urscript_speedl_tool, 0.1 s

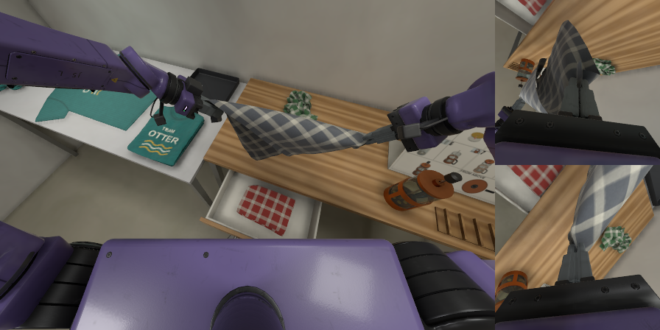R 329 353 269, -24 90 35, -50 -43 75, 3. L -90 359 371, 67 70 22, -31 0 95, 6. Base. Head 0 62. Camera 1522, 0 88 47, 100 0 0

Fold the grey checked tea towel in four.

speedl(in_tool([0.000, 0.000, 0.000, 0.00, 0.00, 0.00]), a=5) # right
rq_move(255) # right
speedl(in_tool([0.000, 0.000, 0.000, 0.00, 0.00, 0.00]), a=5) # left
rq_move(255) # left
set_base([0.000, 0.000, 0.00])
set_head([0.00, 0.00])
